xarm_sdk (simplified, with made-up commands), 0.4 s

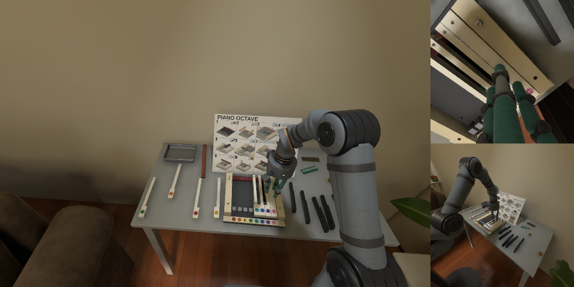R 532 -27 90, 0 0 -100, -4 -100 0, 29. Base. Camera 24 176 799, 74 6 -67, 8 -100 0
arm.set_servo_cartesian([532.5, -26.9, 89.6, -179.7, 0.1, -2.3])
arm.set_gripper_position(195)
base.move(0.0, 0.0, 0.0)

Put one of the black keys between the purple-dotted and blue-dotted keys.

arm.set_servo_cartesian([542.3, -116.1, 87.7, -180.0, 0.1, -5.0])
arm.set_gripper_position(212)
base.move(0.1, 0.0, 0.0)
